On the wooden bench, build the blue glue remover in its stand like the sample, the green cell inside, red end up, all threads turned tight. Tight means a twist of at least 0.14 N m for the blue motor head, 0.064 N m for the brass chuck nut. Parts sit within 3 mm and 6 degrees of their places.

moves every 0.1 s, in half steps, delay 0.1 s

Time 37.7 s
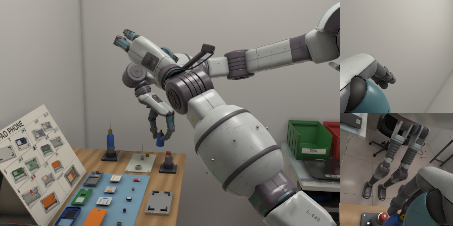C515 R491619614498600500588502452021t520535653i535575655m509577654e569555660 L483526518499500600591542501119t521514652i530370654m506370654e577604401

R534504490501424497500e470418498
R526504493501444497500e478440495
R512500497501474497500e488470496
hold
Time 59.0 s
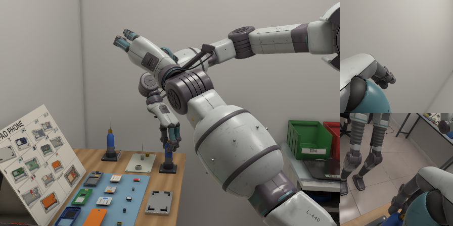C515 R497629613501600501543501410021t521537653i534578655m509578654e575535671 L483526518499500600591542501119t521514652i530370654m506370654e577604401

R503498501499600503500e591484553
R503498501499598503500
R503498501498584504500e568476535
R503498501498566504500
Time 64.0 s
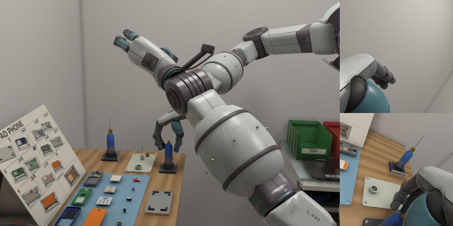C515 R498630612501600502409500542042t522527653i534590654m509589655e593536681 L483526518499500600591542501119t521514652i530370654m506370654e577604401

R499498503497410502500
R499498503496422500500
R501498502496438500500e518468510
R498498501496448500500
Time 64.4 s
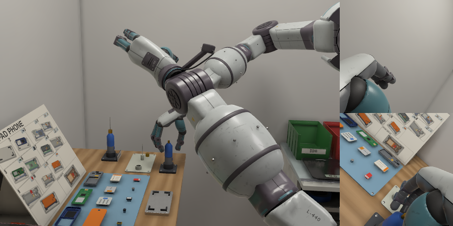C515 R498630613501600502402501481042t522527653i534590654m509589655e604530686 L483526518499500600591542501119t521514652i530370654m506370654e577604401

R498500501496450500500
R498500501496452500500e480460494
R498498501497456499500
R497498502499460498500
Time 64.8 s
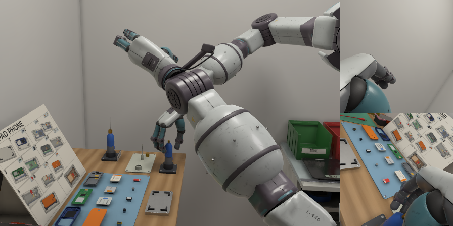C515 R498630613500600501415500447042t522527653i534590654m509589655e603523686 L483526518499500600591542501119t521514652i530370654m506370654e577604401

R497500502499462498500e491504496
R497498502499462498500e500530500
R499500503499456498500e502548499
R499500503500448500500e497554495
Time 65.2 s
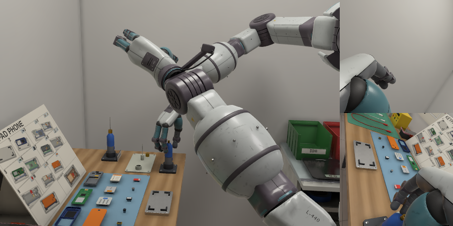C515 R498629613500600501435501424042t522527653i534590654m509589655e600523686 L483526518499500600591542501119t521514652i530370654m506370654e576604401

R498500501498442501500
R498502501499434498500
R497502499501422497500e441524471
R497500499501410497500
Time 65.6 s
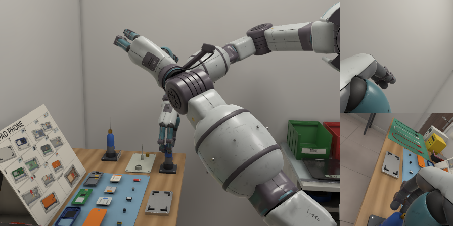C515 R498629613500600500476500403042t522527653i534590654m509589655e597532683 L483526518499500600591543501119t521514652i530370654m506370654e577604401

R496500498501402497500e411516450
R494500499502398499500
R496502500502396499500e406502439
R497502499503396498500
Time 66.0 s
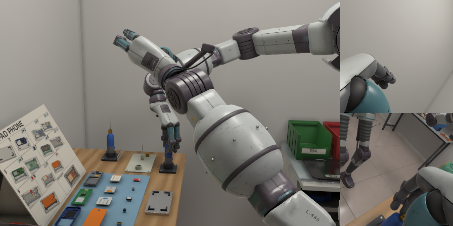C515 R497629613499600499548499412042t522527653i534590654m509589655e581536674 L483526518499500600591542501119t521514652i530370654m506370654e576604401

R496500498505398497500e419492436
R498500497506398498500e425476439
R497500499504398500500e437470446
R497500499504404500500
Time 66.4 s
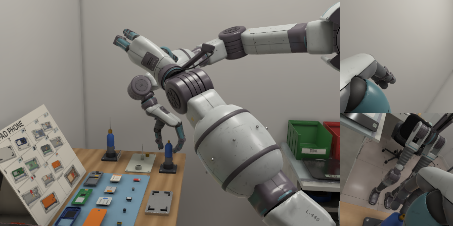C515 R497629613499600498595500470042t522527653i534590654m509589655e564534662 L483526518499500600590543501119t521514652i530370654m506370654e576604401

R498500501506440498500
R498498501504478500500
R499500503
R499500503503500501500
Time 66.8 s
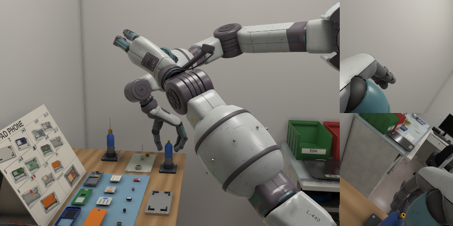C515 R497629612500600499600500506042t522527653i534590654m509589655e558532657 L483526518499500600591542501119t521514652i530370654m506370654e577604401

hold
hold
Rt500503500i500499500m500498500
R500502500t500506500i500496500m500495500
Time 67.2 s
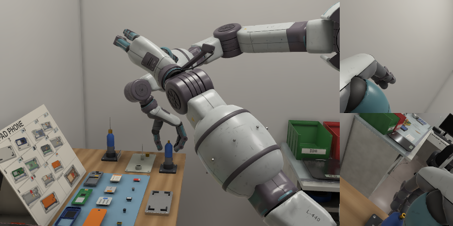C515 R497629613500600500600500506042t522527653i534590654m509589655e558532657 L483526518499500600591542501119t521514652i530370654m506370654e577604401

Rm500495500
Rt499505500i500496500m500495500
R501500502500502500500t499504500i500496500m500495500
Rt500504500i500496500m500495500
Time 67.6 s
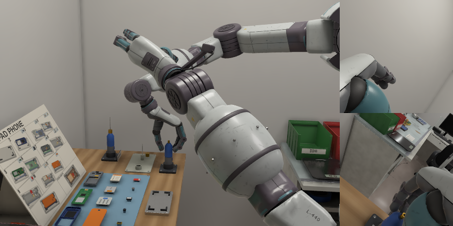C515 R497629613500600500600500506031t522533653i534585654m509583655e558532657 L483526518499500600591542501119t521514652i530370654m506370654e577604401

Rt500504500i500496500m500495500
Rt500504500i500496500m500494500
Rt500499500i500496500m500500499
R500500500500508500500i500496500
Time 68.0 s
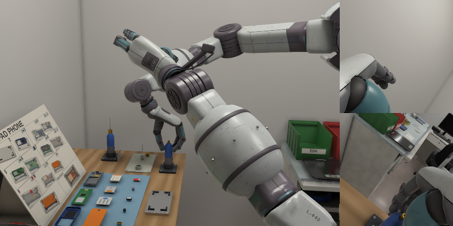C515 R497629613500600500600500505024t521535654i534580654m509579656e558532657 L483526518499500600591543501119t521514652i530370654m506370654e577604401

R500502500501542502500t500502499i500501500m500497499e512504511
R500502500501580502500t501509498i499498499m500494499
R499500503500598500500t501514497i499496499m500492498e543512541
R502500503498602501500t502517496i499492498m500492497
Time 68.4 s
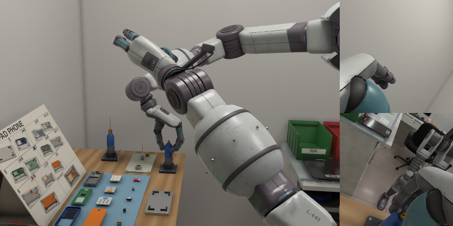C515 R497630613500600501594501466023t521536653i534580654m509578655e561533660 L483526518499500600591542501119t521514652i530370654m506370654e577604401

R502498503498604501500t502518495i499492498m500492497e571504559
R502498503498604501500t502519495m500491497
R504500502497604502500t503519495e589496562
R504498502498604504500
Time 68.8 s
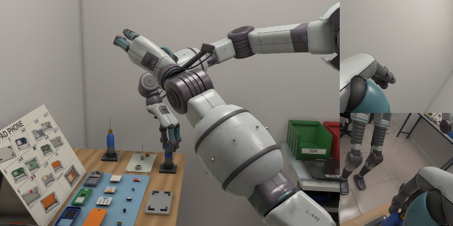C515 R497630613501600502544501410021t521537653i534579654m509578654e575535671 L483526518499500600591542501119t521514652i530370654m506370654e576604401

R506498501498602504500e593484557
R506498501498598504500
R504498500497584502500
R504498500497568502500e548474524
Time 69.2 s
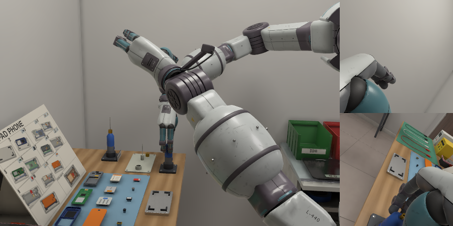C515 R497630613501600502471502404021t521537653i534579654m509578655e593531682 L483526518499500600591542501119t521514652i530370654m506370654e577604401

R506500498499560503500
R505500497499554503500
R505498497499548503500
R505498497501544502500
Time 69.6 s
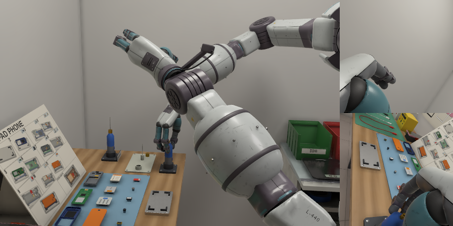C515 R498630613500600501434501425021t520537653i534579654m509578655e600526685 L483526518499500600591542501119t521514652i530370654m506370654e576604401

R505498497500544500500
R505498497498542501500
R504498495501544502500t504517495m499490496
R504498495501550502500
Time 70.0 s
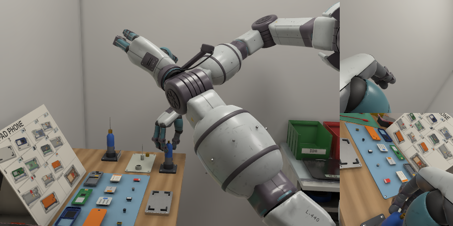C515 R498630613500600500413501450021t520537653i534579654m509578655e603524687 L483526518499500600591542501119t521514652i530370654m506370654e576604401

R504498495501552502500
R502498496501552502500
R502498496501562502500
R502498496501576502500e475530487
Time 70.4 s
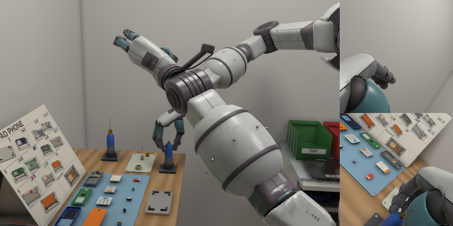C515 R498630613500600500401501488021t521538653i534580655m509578655e605530687 L483526518499500600591542501119t521514652i530370654m506370654e576604401

R501498494501586502500
R500498496501594502500e435532468
R500498496503600501500
R498498497502604499500e409538447
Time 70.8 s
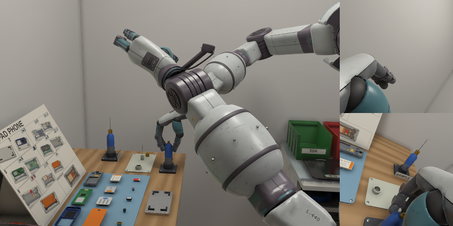C515 R498630613500600499414500552021t521538653i534580655m509578655e598537683 L483526518499500600591542501119t521514652i530370654m506370654e576604401

R498498497502604499500
R499498498503604498500t506517495m500489495e415542438
R497498499503604498500t509516496i498492498
R496498498503604498500e431546437
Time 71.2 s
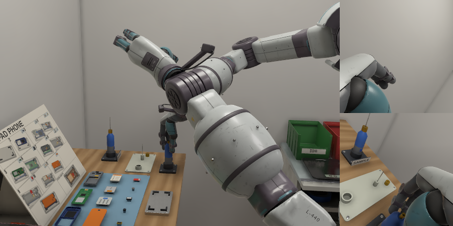C515 R498630612499600499474501597020t516538652i534579654m509577654e581546672 L483526518499500600591542501119t521514652i530370654m506370654e576604401

R494498499503592498500t513517496e442528447
R493498497503554498500
Rt517516496i498491497m499495498
hold
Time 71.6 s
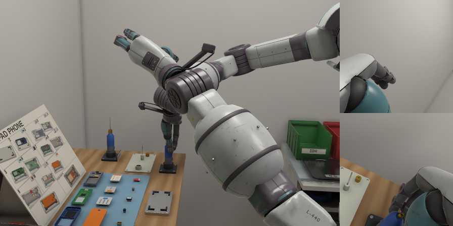C515 R499630612499600500526500597016t513540652i534579655m509574653e571552663 L483526518499500600590543501119t521514652i530370654m506370654e576604401

hold
Rt512510498i499493498m500497499
Rt503502500i500498500m500499500
Rt500499500i499500500m500501500
R491498501500502500500t500499500i500501500
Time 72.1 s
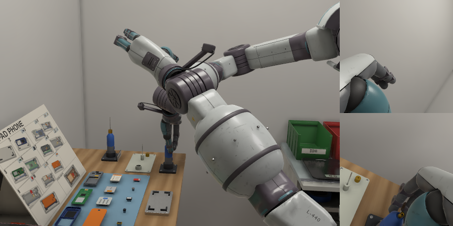C515 R499630612500600501526499597017t512540652i535580655m508574653e570552663 L483526518499500600590543501119t521514652i530370654m506370654e576604401

Rt501499500m500501500
Rt501499500i500501500m501501500
Rt501497500i500504500m501503500
R496498500t505491500i499507499m501509500
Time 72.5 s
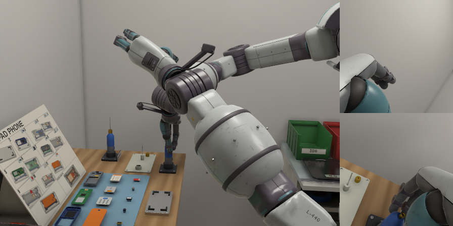C515 R498630612500600501527499596021t512537652i534582655m508576653e570552662 L483526518499500600591543501119t521514652i530370654m506370654e576604401

Rt508487501i500509500m501515501
Rt507490501m500516501
Rt504495501i500503500m500507501
hold
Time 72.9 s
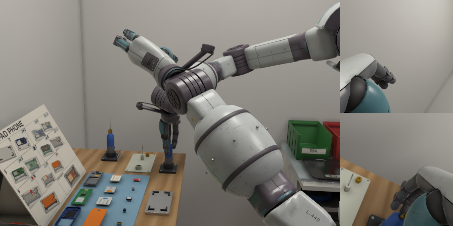C515 R498630612500600501527499596045t520526653i534590655m509592654e570552662 L483526518499500600591542501119t521514652i530370654m506370654e576604401

Rt501500500m500497500
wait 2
Rt501500500
R500494500e498488501
R500480500e492470503
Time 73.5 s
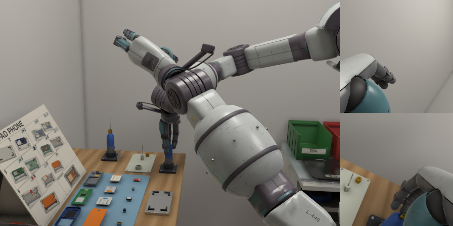C515 R498630612500600501526499596044t521526653i534590654m509590654e570552662 L483526518499500600591542501119t521514652i530370654m506370654e576604401

R500468500500498500500e493458507
R502468499500488500500e498464511
R500470500500478500500
R500472500499472498500
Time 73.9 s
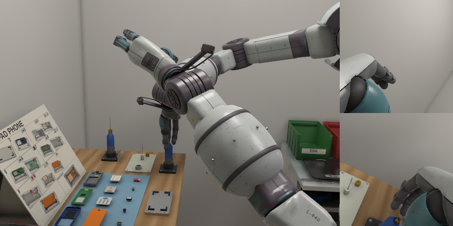C515 R498624612499600501523499597044t521526653i534590654m509590654e569545664 L483526518499500600591542501119t521514652i530370654m506370654e577604401

R500472500499470498500
R503474501500470500500
R500474500500470500500
R499474498500472500500
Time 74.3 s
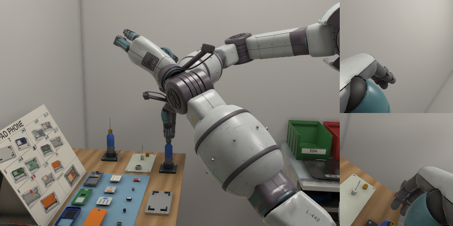C515 R498618612500600501501499600044t521526653i534590654m509590654e572541668 L483526518499500600591542501119t521514652i530370654m506370654e576604401

R500478500500476500500e515476516
R500488500500486500500e509482511
hold
hold
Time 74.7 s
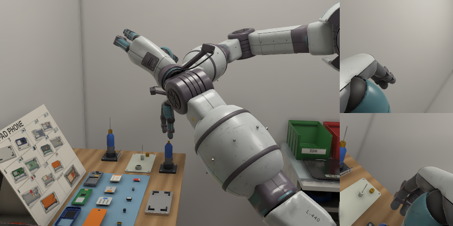C515 R498614612500600501484499599044t521526653i534590654m509590654e574536670 L483526518499500600590543501119t521514652i530370654m506370654e576604401

hold
hold
Rt500494501i499508502m499492496
Rt500481503i495522503m498478481
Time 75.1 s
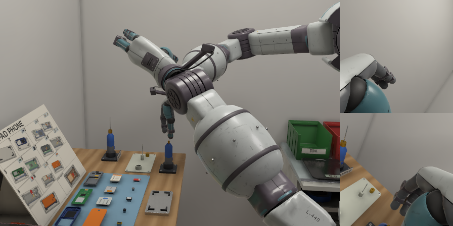C515 R498614612500600501484499599044t521526653i534591654m509590654e575536670 L483526518499500600591542501119t521514652i530370654m506370654e576604401

Rt501473501i494531500m498467459
Rt501472499i491529497m500473451
Rt500477496i492519495m501489464
Ri494509497m501497478
